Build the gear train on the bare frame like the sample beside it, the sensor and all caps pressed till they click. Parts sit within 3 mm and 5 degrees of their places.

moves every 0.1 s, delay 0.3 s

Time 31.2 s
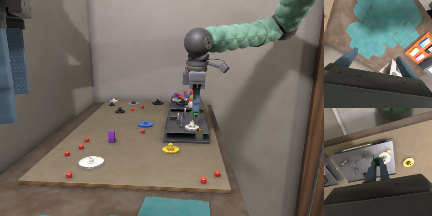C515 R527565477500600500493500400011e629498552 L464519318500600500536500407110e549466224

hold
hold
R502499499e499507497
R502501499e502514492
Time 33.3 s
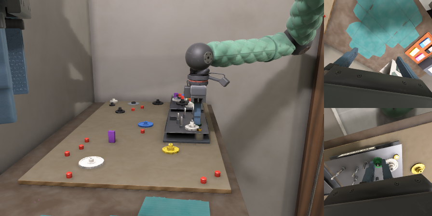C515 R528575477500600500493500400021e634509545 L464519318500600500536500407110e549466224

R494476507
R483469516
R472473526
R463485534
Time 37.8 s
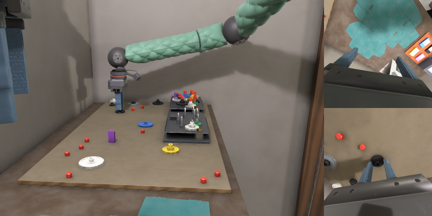C515 R452582546500600500493500400032e576499553 L464519318500600500536500407110e549466224

hold
hold
R502498500
hold
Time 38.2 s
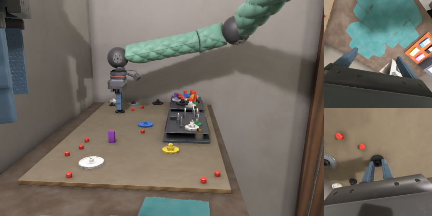C515 R452582546499600500493500400012e576499553 L464519318500600500536500407110e549466224

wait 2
R503489498
R506480496
R517471487
R528469478
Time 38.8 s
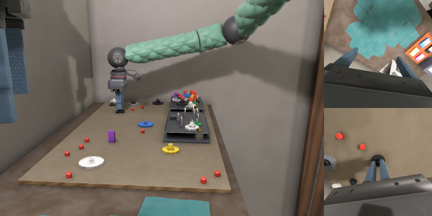C515 R452582547500600500493500400012e577499553 L464519318500600500536500407110e549466224

R538471471
R543477467
R545484465
R545489464
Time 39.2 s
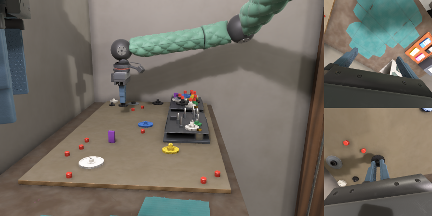C515 R459571541499600500493500400012e588498555 L464519318500600500536500407110e549466224

R546492463
R546493463e529503497
R546493463e529503496
R546493463e529504495
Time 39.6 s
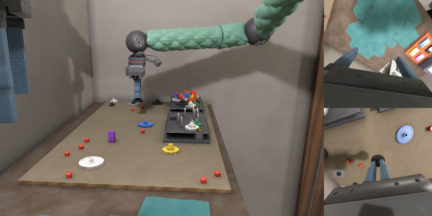C515 R478565527499600500493500400012e604502554 L464519318500600500536500407110e549466224

R546493464
R547493464
R546494464
R545495464
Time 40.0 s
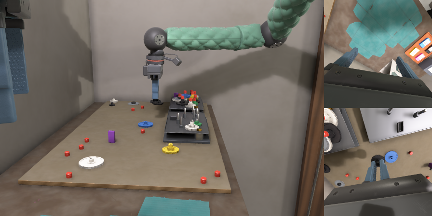C515 R496563512499600500493500400012e619503552 L464519318500600500536500407110e549466224

R545497464e531521479
R542499467e530525476
R535503472
R528505478
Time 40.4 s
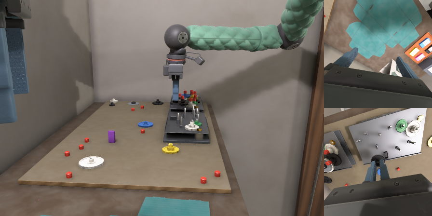C515 R515561497499600500493500400012e634507546 L464519318500600500536500407110e549466224

R517507486
R508507494
R504505498
R502501499
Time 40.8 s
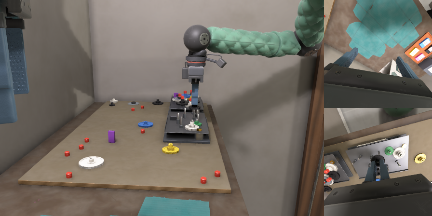C515 R529562487499600500493500400012e643511541 L464519318500600500536500407110e549466224

hold
hold
R501499500
R501501501
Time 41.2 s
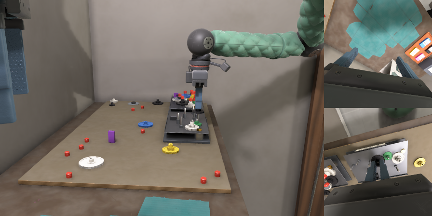C515 R530565486500600500493500400012e644511540 L464519318500600500536500407110e549466224

R501503501
R501505500
R501509499
R502512499
R502514499
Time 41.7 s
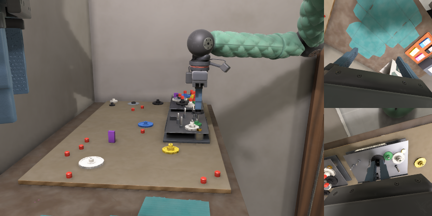C515 R529566486500600500493500400012e644511540 L464519318500600500536500407110e549466224

R501513499
R501509499
R501504499
hold
